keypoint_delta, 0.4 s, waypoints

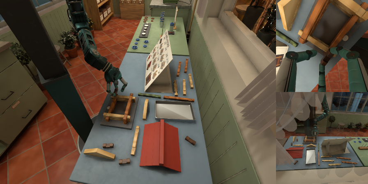R -137 575 581, 14 99 -6, -98 15 12, 47, tips 0 -25 149, 30 18 152, -31 18 152. Base. Camera 666, -2 71 70, 100 3 0

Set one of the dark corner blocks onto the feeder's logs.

R498506491481503495511497496t500501500i484491495m515491495 B500500500
